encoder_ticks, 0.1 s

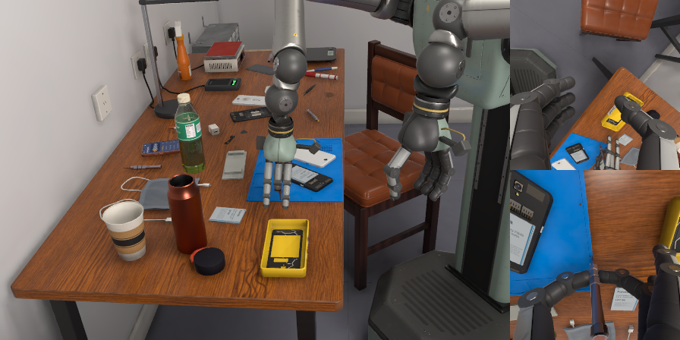R joints 111 14 -127 94 -59 13 111, 561 -93 53, 7 -4 -100, 54 84 0, 5, tips 0 -13 129, 23 81 144, 0 10 131, -23 81 144. L joints 139 55 -126 125 -76 15 -26, 472 292 216, 18 0 -98, 98 -1 18, 52, tips 0 36 145, 23 -34 146, 0 -34 146, -23 -34 146. Torso joints 629. Base. Camera 1056 971 770, -33 -80 -49, -90 42 -8
3306,2202,603,3117,1382,2199,3315,5,0,-13,129,23,81,144,0,10,131,-23,81,144,3632,2677,613,3474,1188,2219,1756,52,0,36,145,23,-34,146,0,-34,146,-23,-34,146,629,0,0,2048

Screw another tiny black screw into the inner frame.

3307,2199,604,3112,1380,2203,3314,0,0,9,112,23,82,144,0,-24,98,-23,82,144,3632,2677,613,3474,1188,2219,1756,52,0,36,145,23,-34,146,0,-34,147,-23,-34,147,629,0,0,2048
